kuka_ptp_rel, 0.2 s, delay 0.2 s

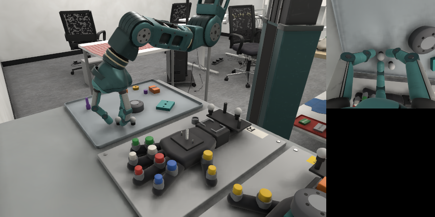R joints -50 19 86 -19 -70 -151, 407 338 25, 0 0 -100, -93 -37 0, 27, tips 0 -22 152, 19 11 152, -19 11 152. Torso joints 717. Base. Camera 211 845 332, 12 -88 -47, -99 -12 -3

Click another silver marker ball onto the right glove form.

GRIP(18.6)
SET_thumb({thumb_x 0.0, thumb_y 2.0, thumb_z 0.0})
SET_index({index_x -2.2, index_y -1.1, index_z 0.0})
SET_middle({middle_x 2.0, middle_y -1.0, middle_z 0.0})
